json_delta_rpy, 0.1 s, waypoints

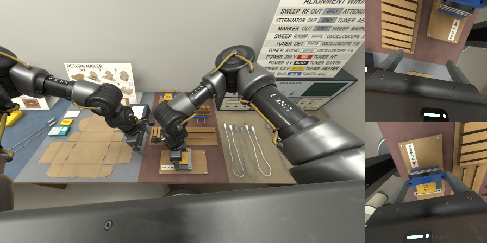R 339 8 98, 1 0 -100, 100 -2 1, 95. L 404 152 123, -2 -21 -98, -100 8 0, 110. Base. Head -4 54. Camera 123 -4 670, 59 -5 -81, -8 -100 0

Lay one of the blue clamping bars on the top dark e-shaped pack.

{"right": {"position": {"x": -8.4, "y": 4.5, "z": -5.3}, "rotation": {"roll": 0.5, "pitch": 0.5, "yaw": -3.0}, "grip": 0.76}, "left": {"position": {"x": 0.1, "y": -1.1, "z": 0.1}, "rotation": {"roll": -0.3, "pitch": -0.3, "yaw": -0.6}}, "head": {"pan": -0.3, "tilt": -0.2}}
